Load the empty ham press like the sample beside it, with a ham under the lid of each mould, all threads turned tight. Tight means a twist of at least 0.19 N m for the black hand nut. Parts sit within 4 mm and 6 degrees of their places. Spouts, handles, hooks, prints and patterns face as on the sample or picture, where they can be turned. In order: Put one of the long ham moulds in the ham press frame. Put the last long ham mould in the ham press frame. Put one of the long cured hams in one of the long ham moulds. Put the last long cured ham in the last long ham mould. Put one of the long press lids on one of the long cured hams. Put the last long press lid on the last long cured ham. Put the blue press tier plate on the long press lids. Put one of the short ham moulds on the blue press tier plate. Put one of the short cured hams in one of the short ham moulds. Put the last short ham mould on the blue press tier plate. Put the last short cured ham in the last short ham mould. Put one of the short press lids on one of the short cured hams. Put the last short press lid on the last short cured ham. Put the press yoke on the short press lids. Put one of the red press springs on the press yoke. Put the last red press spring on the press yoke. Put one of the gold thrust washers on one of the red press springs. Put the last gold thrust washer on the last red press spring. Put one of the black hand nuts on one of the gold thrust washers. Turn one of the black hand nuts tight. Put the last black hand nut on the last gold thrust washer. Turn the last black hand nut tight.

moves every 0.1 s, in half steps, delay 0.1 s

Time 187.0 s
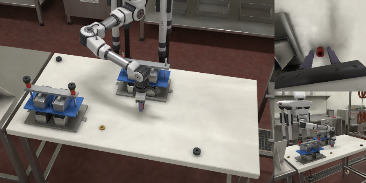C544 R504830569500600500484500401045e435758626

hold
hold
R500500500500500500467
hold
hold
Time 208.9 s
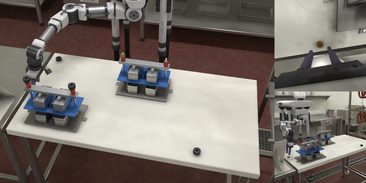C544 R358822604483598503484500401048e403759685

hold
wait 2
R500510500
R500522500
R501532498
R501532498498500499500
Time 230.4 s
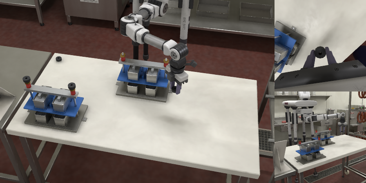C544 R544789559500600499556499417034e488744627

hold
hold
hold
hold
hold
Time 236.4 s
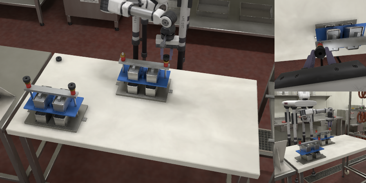C544 R535776603500600500402500520032e462727655

R498502499500612500500e500496503
R500502500500612500500e499500502
R500502500500612500500e500496503
R498502499500610500500
R498502499500602500500e500494503
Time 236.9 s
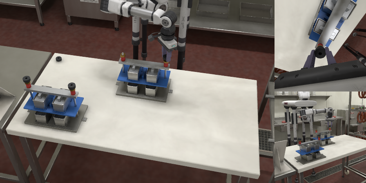C544 R535776603500600500463500593032e462727655

R498502499500586500511e498504499
R498502499500552500500
R498502499500522500500
R500500500
R502498501500496500500
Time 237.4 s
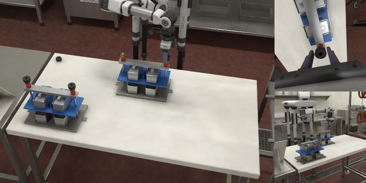C544 R535776603500600500523500597043e463726656

R502500501500482500500
R500502500500464500500
R500502500500430500500
R500502500500400500500e493544483
R502500501500386500500
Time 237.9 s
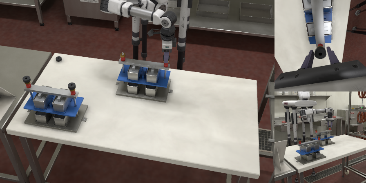C544 R535776603500600500497500600043e462728654

R500502500500384500500
R500500500500384500500e499520492
R500500500500384500500e500506497
R500498500500384500500
R500500500500382500500e500500500
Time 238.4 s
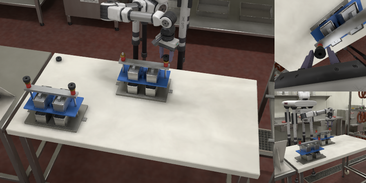C544 R535776603500600500413500549043e461736651

R501502498500382500500e499498502
R500500500500384500500e499490504
R502500501500384500500
R500500500500384500500e499492504
R500500500500382500500
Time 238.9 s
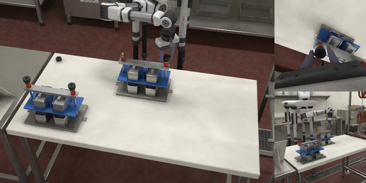C544 R535776603500600500409500458043e461736651

R498498499500382500500e498498503
R500500500500382500500e500500500
R500500500500384500500e497504500
R502500501500384500500e499498502
R500502500500384500500e500500500
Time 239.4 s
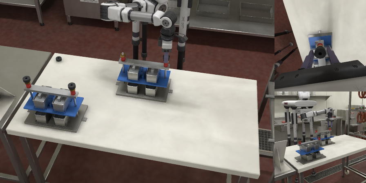C544 R535776603500600499502499400043e461737651

R498500499500384500500e500492503
R500500500500382500500
R500500500500382500500e502496501
R500502500500384500500e500502500
R500498500500384500500e502494501
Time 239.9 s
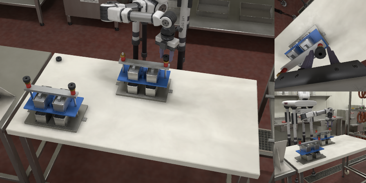C544 R535776603500600499582499443043e461737651

R502500501500384500500e501500498
R500500500500392500500
R500500500502408501500
R500500500500444500500
hold
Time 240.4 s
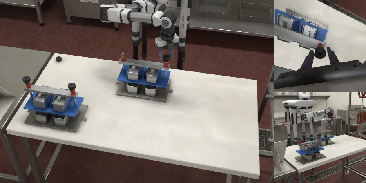C544 R535776603500600500590500544043e461739650

hold
R500500500499500502479
hold
hold
hold
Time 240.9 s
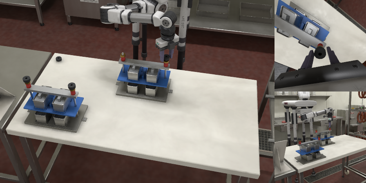C544 R535776603500600499585501553043e461740650

R500500500
hold
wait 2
R500500500501526498500
R500500500501554498500
R500500500500584500500
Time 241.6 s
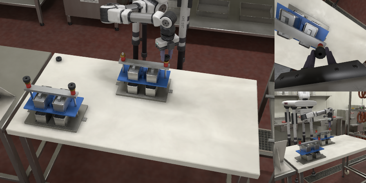C544 R535776603500600499591500542032e461739650

R500500500500602500500
R500498500501612498500e503454520
R498498499500616500500
R498498499500616500500e503464517
R498498499500610500500e499492504
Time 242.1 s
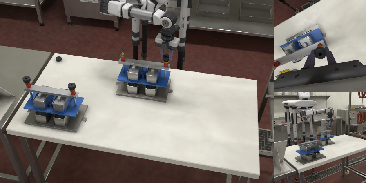C544 R535776603500600500592500461032e462729654

R498498499498586499500
R498498499498558499500
R498498499500542500500
R498498499500538500500e498506499
R498498499500538500500e496522492
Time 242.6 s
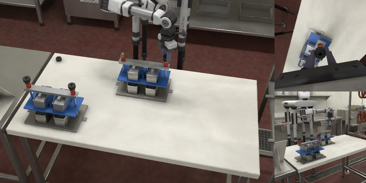C544 R536776603500600500543500410032e462726655

R498498499500542500500
R498498499500568500500e500494503
R498498499500596500500e499498502
R498498499500612500500e499498502
R498498499500616500500e498504499
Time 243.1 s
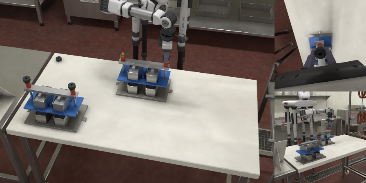C544 R536776603500600500483500401032e462728655

R498498499500616500500e499498502
R498498499500616500500e500502500
R498498499500616500500e500496503
R498498499500616500500e498504499
R498498499500616500500e500498500
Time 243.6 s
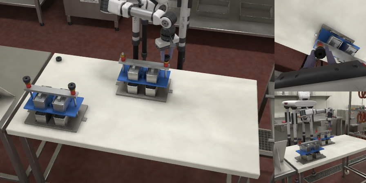C544 R536776603500600500407500464032e462728655

R500498500500616500500e498504499
R500498500500616500500e502498501
R500498500500614500500e500502500
R500496500500616500500e499498502
R500496500500616500500e500502497
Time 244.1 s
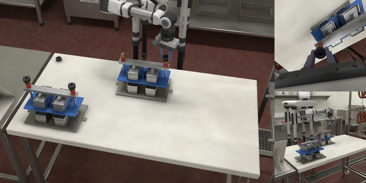C544 R535777603500600500422500562032e462728655

R500496500500616500500e502488504
R500496500500614500500e502496501
R500496500500606500500e500494503
R498496499500590500510
R498496499500556500500
